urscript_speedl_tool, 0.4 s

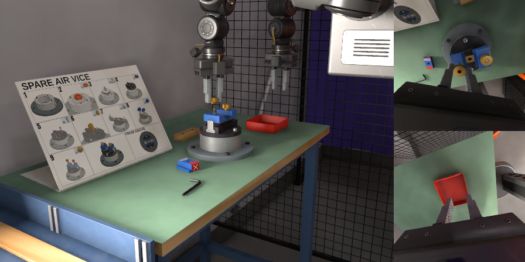R 301 266 1525, 0 100 0, 78 0 -62, 32. L 46 251 1247, -1 100 0, 89 1 45, 27. Base. Camera 427, 0 27 96, 100 2 0

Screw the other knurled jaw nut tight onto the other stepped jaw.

speedl(in_tool([0.000, 0.000, 0.000, 0.00, 0.00, 0.00]), a=5) # right
rq_move(181) # right
speedl(in_tool([0.002, 0.001, 0.004, 0.01, 0.00, -0.03]), a=5) # left
rq_move(226) # left
set_base([0.000, 0.000, 0.000])
